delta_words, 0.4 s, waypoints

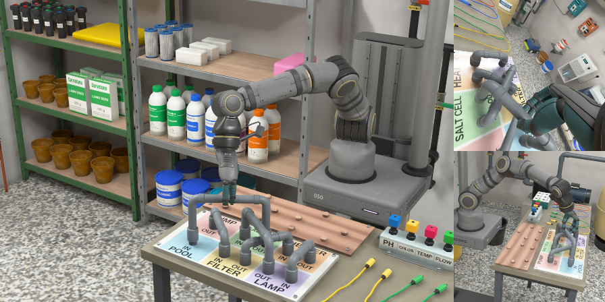R 7 748 1368, 0 98 19, -6 19 -98, 15, tips 12 24 105, 18 51 105, 4 51 105. Base. Camera 1752, 0 42 91, 100 0 0

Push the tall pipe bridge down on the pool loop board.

R down 14 tipaway 0 close 14t502517494i499490497m500495498 B500500500
